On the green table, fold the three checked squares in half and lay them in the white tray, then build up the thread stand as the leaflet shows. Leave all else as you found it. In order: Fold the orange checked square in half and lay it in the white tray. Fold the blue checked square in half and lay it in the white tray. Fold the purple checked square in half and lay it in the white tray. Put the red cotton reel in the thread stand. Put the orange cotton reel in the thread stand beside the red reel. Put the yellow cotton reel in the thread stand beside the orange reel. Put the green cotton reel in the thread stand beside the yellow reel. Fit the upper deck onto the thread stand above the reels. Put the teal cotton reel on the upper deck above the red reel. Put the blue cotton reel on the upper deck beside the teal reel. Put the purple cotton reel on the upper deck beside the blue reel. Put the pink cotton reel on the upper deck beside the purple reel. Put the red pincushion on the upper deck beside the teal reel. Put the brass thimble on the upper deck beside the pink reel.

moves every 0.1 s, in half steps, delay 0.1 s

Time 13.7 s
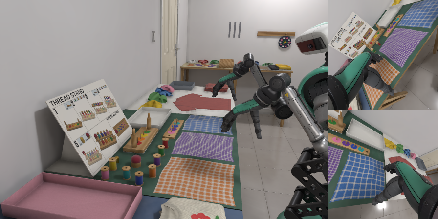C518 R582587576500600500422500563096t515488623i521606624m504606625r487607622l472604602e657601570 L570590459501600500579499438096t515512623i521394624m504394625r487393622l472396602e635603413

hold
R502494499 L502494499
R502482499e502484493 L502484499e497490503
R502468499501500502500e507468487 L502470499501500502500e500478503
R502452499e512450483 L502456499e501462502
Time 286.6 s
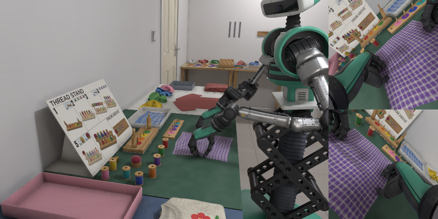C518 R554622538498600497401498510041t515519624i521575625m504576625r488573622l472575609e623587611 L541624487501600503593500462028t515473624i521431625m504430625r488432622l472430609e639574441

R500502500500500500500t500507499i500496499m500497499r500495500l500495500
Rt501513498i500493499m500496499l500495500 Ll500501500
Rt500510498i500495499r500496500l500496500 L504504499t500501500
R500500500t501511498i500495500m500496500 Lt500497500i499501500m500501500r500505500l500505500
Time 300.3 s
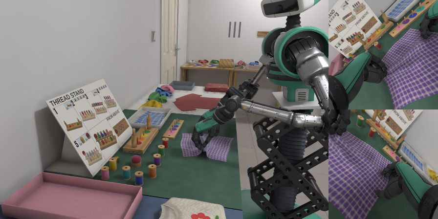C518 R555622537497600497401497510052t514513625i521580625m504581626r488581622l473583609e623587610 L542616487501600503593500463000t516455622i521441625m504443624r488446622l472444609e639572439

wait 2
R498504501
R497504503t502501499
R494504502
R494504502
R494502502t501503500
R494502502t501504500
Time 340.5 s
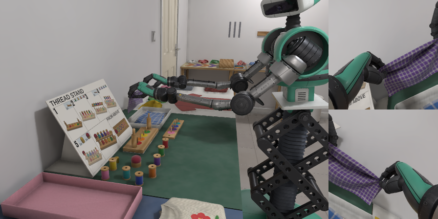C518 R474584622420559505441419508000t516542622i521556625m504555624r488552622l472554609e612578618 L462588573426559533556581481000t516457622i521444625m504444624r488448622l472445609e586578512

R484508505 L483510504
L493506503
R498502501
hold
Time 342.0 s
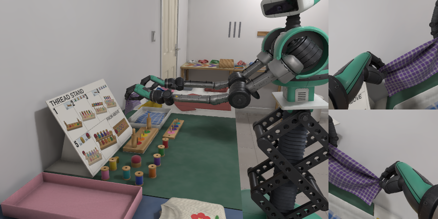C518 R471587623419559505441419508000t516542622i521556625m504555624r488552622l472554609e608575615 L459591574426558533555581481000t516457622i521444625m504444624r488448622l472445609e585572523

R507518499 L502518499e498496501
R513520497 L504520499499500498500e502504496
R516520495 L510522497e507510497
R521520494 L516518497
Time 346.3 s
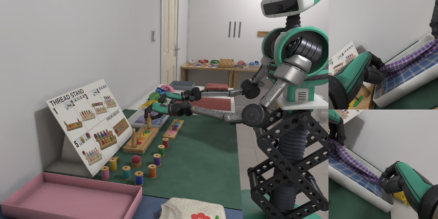C518 R499614616437578503423437509000t516542622i521556625m504555624r488552622l472554609e632588624 L484616568442578526573563473000t516457622i521444625m504445624r488448622l472445609e594587495

hold
R502498499m501497499 L502498499t501491497
Rt501506498i500496499m501500500r500503500l499503500 L503498497502502499500t500496498i500504498m500498500r500497500l500497500
R502498499t500494501i500505500m500507501r500508500l499510500 Lt499508501i500495500m500492501r500491500l500493500
Rt499484502i500511501m500513501r500513500l499514500 Lt499517503i500489501m500488502r500489500l500487500
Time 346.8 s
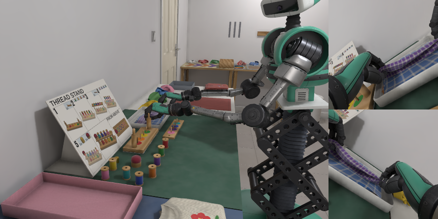C518 R499614616437578503423437509000t516542622i521557625m504556625r488553622l472555609e632588625 L484616568443578526573563473000t516457622i521444625m504443624r488446621l472444609e594587494

Rt499482502i500513500m500512500r500509499l501514500 Lt499519503i500487501m500489501r500486500l500490500
Rt499488501i500508500r500510500l500509500 L500498500t500512502l500491500
Rl501504500 Li500497500l501495500
Rt500499500 Lt500501500
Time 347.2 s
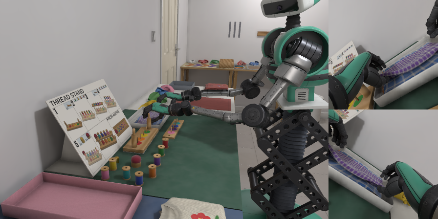C518 R499614616437578503423437509029t515525624i521569625m504569625r488567622l472571610e632588625 L484616568443578527573563473029t515475625i521431625m504431625r488431621l472431609e594586493

hold
Ll500499500
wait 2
R509496498i500501500r500501500l500501500 L509496498i500499500
R517492496t500498500i500502500m500502500r500502500l500502500 L519492495t500502500i500498500m500498500r500498500l500498500
R528484493 L531486493
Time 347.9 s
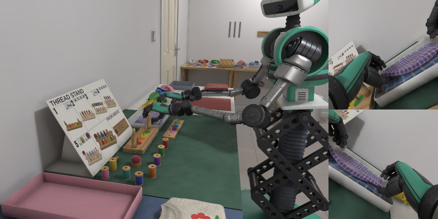C518 R500613616437578503423437509030t515525624i521569625m504569625r488570622l472572610e633588625 L485615567443578527573563473030t515475624i521431625m504431625r488430622l473429609e594587493

R533478493t500497500i500503500m500503500r500503500l500503500 L538480492498498501500t500503500i500498500m500498500r500498500l500497500e516508469
R533474493500500497500 L538476492499500498500i500498500m500498500r500498500e511504466
R531470493501498494500t500497500i500503500m500503500r500503500l500503500 L535472492498500494500t500502500i500498500m500498500r500498500l500498500
R525466493500498490500 L529468492495500491500t500502500i500498500m500498500r500498500l500498500
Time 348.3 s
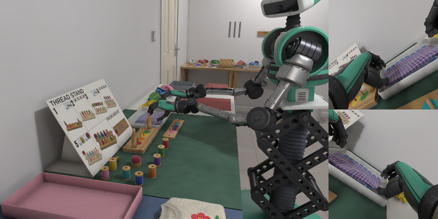C518 R506609614438578503422438509035t515522624i521572625m504572625r488573622l472575610e638589627 L492611566443578526573562473035t515478624i521428625m504428625r487428622l473426609e598588487

R523466494498500488500t500497500i500502500m500502500r500502500l500503500 L529466494495500491500t500502500i500498500m500498500r500498500l500498500
R522462495498500488500i500502500m500502500r500502500 L526462494497502490500t500503500i500497500m500497500r500497500l500497500
R519458495500500490500t500497500i500502500m500502500r500502500l500502500 L526458494496502488500r500498500
R516454497500500490500i500502500m500502500r500502500l500502500 L523454494494500489500t500503500i500497500m500497500r500497500l500497500
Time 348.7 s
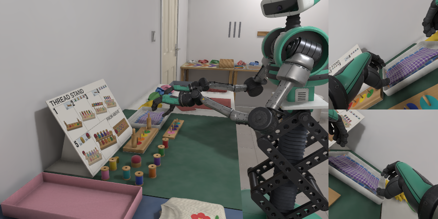C518 R511602613444583502418444509041t515519624i521575625m504575625r488575622l472578610e640587633 L498604564449582524577557471041t515481624i521425625m504425625r487425622l473423609e597587481

R513454497500498490500t500497500i500502500m500502500r500503500l500502500 L520454496495500491500
R509460498500498490500i500502500m500502500r500502500 L513460497497500493500t500502500i500498500m500498500r500498500l500498500
R506472498 L509470498498502494500
R503486497499500496500 L503484497
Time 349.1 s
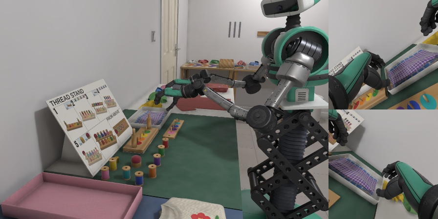C518 R514594612449586502414449509046t514516624i521577625m504577625r487578622l472580610e638583638 L502596563454586521580551469046t514483624i521423625m504423625r487422622l473420609e594585478

hold
L500498500
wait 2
Lt501501500i500498500
Lt500507501i500492501m500495501r500506498l500501500
Lt500517501i501485501m501486501r501522488l502516497
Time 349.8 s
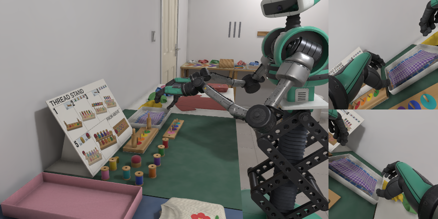C518 R514593612450587501414450509047t514516624i521578625m504578625r487578622l472580610e637583639 L502595563454586521581550469047t515484624i521422625m504422625r487422622l472420609e593584478

Lt500524499i502478499m502478500r502534468l506536482
Lt501521497i502480497m502477499r502529454l506539461
Li502488498r502515462l503522456
Lt500506499i501495499l501506472
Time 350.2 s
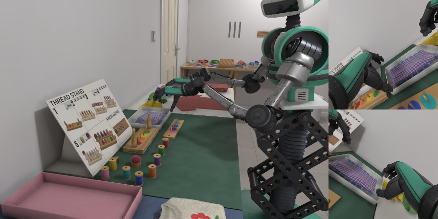C518 R514593612450587501414450509047t514516624i521578625m504578625r487578622l472580610e637583639 L502595563454586521581550469092t515506624i523399625m505401626r489457589l478456591e593584478

Lr500501495l500499488
Lr500500495l500499496
Lr500499496l500499497
Lt500498501i500502501m500502500
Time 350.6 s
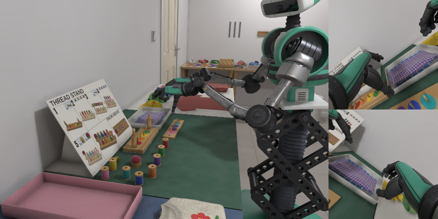C518 R514593612450587501414450509047t514516624i521578625m504578625r487578622l472580610e637583639 L502595563454586521581550469096t515512623i524394624m506394625r490460569l478461561e593584478

R504496502 L503500495499500498500i500501501r500500499
R509494505502502499500 L507498487496502495500t500495501i500503501
R519490508 L511498476497506493500t500498500
R526486510502504496500 L515498467494510489500t500493502i500504501m500504501r500500499l501500499
